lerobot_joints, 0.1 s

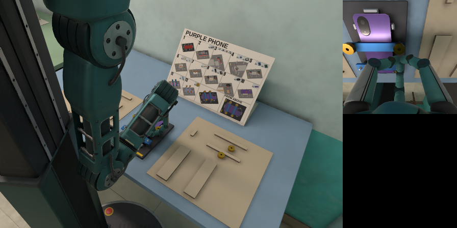R joints -55 -15 132 35 -95 127, 157 223 59, 0 0 -100, 48 -88 0, 0, tips 0 -8 150, 7 4 151, -7 4 150. Torso joints 731. Base. Camera 212 -382 719, 0 73 -68, 100 5 6
{"j1.pos": -55.0, "j2.pos": -14.8, "j3.pos": 131.6, "j4.pos": 35.4, "j5.pos": -95.2, "j6.pos": 126.8, "grip.pos": 0, "thumb_x.pos": 0.0, "thumb_y.pos": -8.4, "thumb_z.pos": 150.1, "index_x.pos": 7.3, "index_y.pos": 4.2, "index_z.pos": 151.0, "middle_x.pos": -6.9, "middle_y.pos": 4.0, "middle_z.pos": 150.4, "t1.pos": 731.0, "forward.pos": 0.0, "left.pos": 0.0, "turn_left.pos": 0.0}

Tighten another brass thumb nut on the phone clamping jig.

{"j1.pos": -55.9, "j2.pos": -14.0, "j3.pos": 133.6, "j4.pos": 35.3, "j5.pos": -97.1, "j6.pos": 129.0, "grip.pos": 0, "thumb_x.pos": 0.0, "thumb_y.pos": -8.9, "thumb_z.pos": 150.1, "index_x.pos": 6.1, "index_y.pos": 3.3, "index_z.pos": 150.7, "middle_x.pos": -7.2, "middle_y.pos": 3.6, "middle_z.pos": 150.6, "t1.pos": 731.0, "forward.pos": 0.0, "left.pos": 0.0, "turn_left.pos": 0.0}
